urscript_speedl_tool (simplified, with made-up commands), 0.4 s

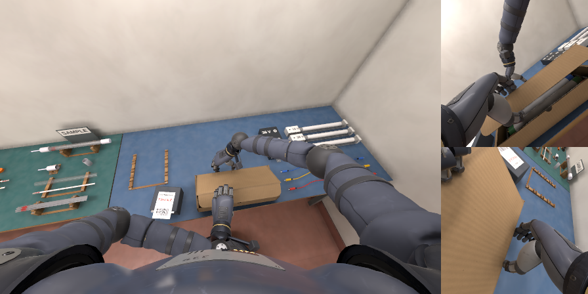R 24 747 375, 23 97 -3, -97 23 -2, 60, tips 16 9 124, 21 84 125, 4 84 125, -13 85 122, -27 87 109. L 32 665 198, 9 85 52, -5 52 -85, 57, tips 15 -14 124, 21 -86 125, 4 -85 124, -13 -84 121, -28 -86 110. Base. Head 0 56. Camera 1593, 0 82 57, 100 0 0

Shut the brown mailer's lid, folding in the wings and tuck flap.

right: speedl(in_tool([0.000, 0.000, 0.000, 0.00, 0.00, 0.00]), a=5)
right: rq_move(100)
right: set_thumb([0.000, 0.000, 0.000])
right: set_index([0.000, 0.000, 0.000])
right: set_middle([0.000, 0.000, 0.000])
right: set_ring([0.000, 0.000, 0.000])
right: set_little([0.000, 0.000, 0.000])
left: speedl(in_tool([0.002, -0.028, -0.025, -0.29, 0.00, -0.02]), a=5)
left: rq_move(99)
left: set_thumb([-0.001, 0.008, 0.000])
left: set_index([0.000, 0.003, 0.000])
left: set_middle([0.000, 0.004, 0.002])
left: set_ring([0.000, 0.000, 0.000])
left: set_little([0.000, 0.000, 0.000])
set_base([0.000, 0.000, 0.000])
set_head([0.00, 0.00])
